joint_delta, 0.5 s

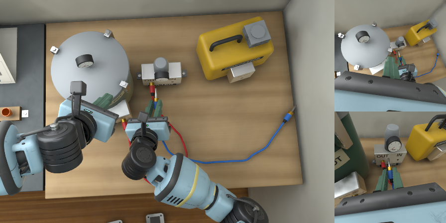R joints 31 29 -47 113 163 87 49, 492 -225 110, 76 -32 -57, -18 -94 29, 14. L joints 110 6 -97 97 64 -63 -114, 485 -118 313, 52 -35 -78, -55 -83 0, 0. Torso joints 509. Base. Camera 298 -225 1090, 17 -3 -98, -19 -98 0

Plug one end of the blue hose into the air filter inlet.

R461539464419375426446486 L498500499499500501500500 B500500500
